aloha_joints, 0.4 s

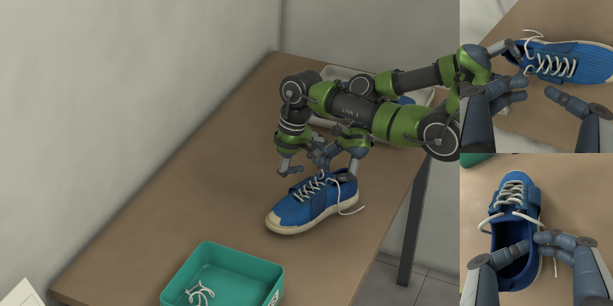R joints -11 8 58 55 -81 11, 484 15 56, 38 55 -74, 83 -56 1, 0, tips 0 -11 128, 12 4 127, -12 8 130. L joints -13 11 78 -11 -83 -105, 512 77 130, -18 -43 -89, 45 77 -46, 23, tips 0 20 130, 12 -19 131, -12 -20 131. Torso joints 822. Base. Camera 23 1438 1213, 37 -72 -59, -89 -45 -1
[-0.228, 0.196, 1.360, -0.198, -1.449, -1.824, 0.18, 0.000, 0.020, 0.130, 0.012, -0.019, 0.131, -0.012, -0.020, 0.131, -0.192, 0.133, 1.011, 0.968, -1.408, 0.192, 0.00, 0.000, -0.011, 0.128, 0.012, 0.004, 0.127, -0.012, 0.008, 0.130, 0.822, 0.000, 0.000, 0.000]

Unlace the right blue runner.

[-0.231, 0.050, 1.421, -0.185, -1.197, -1.696, 0.06, 0.000, 0.010, 0.125, 0.012, -0.011, 0.128, -0.012, -0.011, 0.127, -0.191, 0.147, 0.967, 0.974, -1.395, 0.174, 0.00, 0.000, 0.004, 0.118, 0.012, -0.005, 0.124, -0.012, -0.006, 0.122, 0.822, 0.000, 0.000, 0.000]
